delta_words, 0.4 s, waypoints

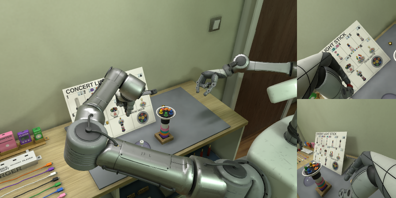R 285 772 1124, -42 71 -56, -80 0 60, 11, tips 15 31 134, 16 71 135, 7 47 80, -11 43 71. L -73 748 927, -2 100 4, 40 5 -91, 1, tips 16 -37 134, 17 -61 136, 7 -49 67, -12 -47 60. Base. Camera 986, 2 59 81, 100 -3 0

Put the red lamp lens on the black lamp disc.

R right 0 tipaway 0 close 1t500500500i500500500m499500500r500500500 L right 121 away 74 cw 3 close 1t501488497i502511496m500500500r500500500 B500500500
